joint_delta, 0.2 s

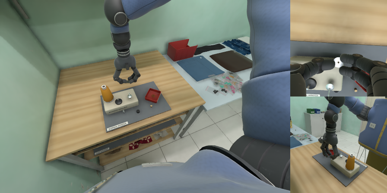R joints 124 23 -117 121 -63 19 -92, 623 -32 96, 1 0 -100, 13 -99 0, 9, tips 0 -19 159, 15 12 161, -15 12 160. Torso joints 516. Camera 130 -21 546, 61 -14 -78, -23 -97 0

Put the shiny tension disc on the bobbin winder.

R523504523538494520539491t500503498i500498498m500497498
